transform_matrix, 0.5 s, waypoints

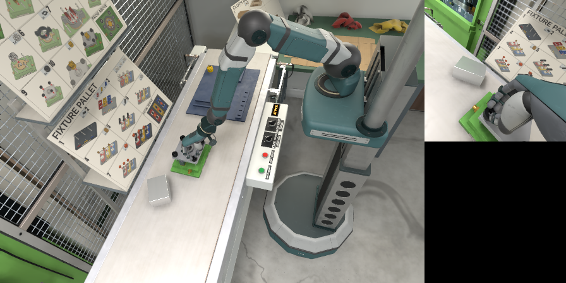R 552 273 102, -4 20 -98, 98 20 0, 6, tips 8 39 121, 23 58 124, 7 63 124. Base. Camera 157 843 1077, 28 -54 -79, -94 -31 -12
matrix: -0.195 0.980 -0.036 0.552 0.960 0.198 0.200 0.273 0.203 0.004 -0.979 0.102; gripper: 0.006; thumb: 0.008 0.039 0.121; index: 0.023 0.058 0.124; middle: 0.007 0.063 0.124
base: 0.000 0.000 0.000

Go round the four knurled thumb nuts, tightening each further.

matrix: -0.180 0.983 -0.037 0.553 0.960 0.184 0.210 0.272 0.213 0.002 -0.977 0.101; gripper: 0.001; thumb: 0.019 0.065 0.107; index: 0.021 0.043 0.117; middle: 0.005 0.046 0.117
